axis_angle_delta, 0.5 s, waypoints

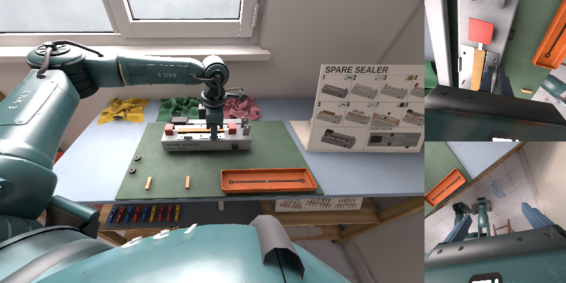R 337 -341 305, 0 1 -100, 0 -100 -1, 110. L 473 137 88, 1 0 -100, -94 -33 -1, 14. Base. Head 18 45. Camera 107 25 438, 67 22 -71, 31 -95 0

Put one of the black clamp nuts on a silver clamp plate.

right position: 0.0 0.0 0.0
left position: -2.1 2.7 1.7; rotation: -0.02 0.07 1.00 6.6; gripper: 3.0
base: 0.0 0.0 0.0
head: -0.1 -0.1
